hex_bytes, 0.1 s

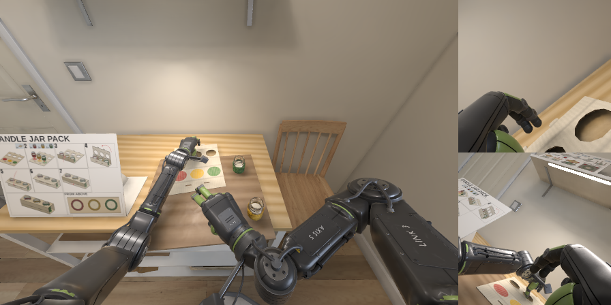R -68 388 221, -44 71 55, -44 -70 56, 73, tips 15 2 124, 24 89 125, 6 92 125, -10 40 66, -21 39 60. L -172 502 626, 4 82 57, -7 58 -82, 48, tips 15 -14 124, 24 -77 125, 6 -78 125, -10 -40 66, -22 -39 60. Base. Head 3 40. Camera 542, 0 64 77, 100 0 0

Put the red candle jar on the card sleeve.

89274684A7FF84F7AE7638008188028007F27FF8007DB8018008008008008008008077FD80C7738187EE79D800800800800800800800800800800800800800800800800800800800800
